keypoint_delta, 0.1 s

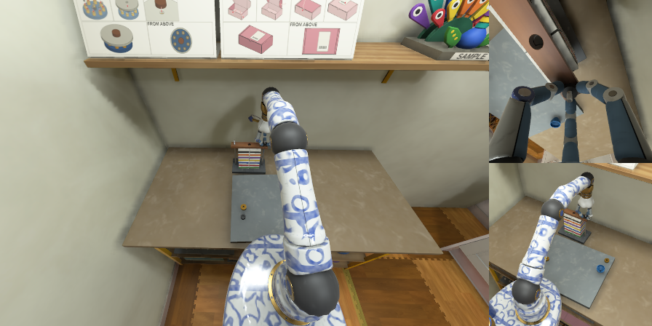R 108 576 650, 0 100 1, 88 -1 48, 22, tips 0 -20 146, 16 9 147, -17 10 146. Base. Camera 776, 0 75 66, 100 0 0

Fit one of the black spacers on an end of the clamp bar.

R500501500493499497507499504t500494500i502501500m496502500 B500500500
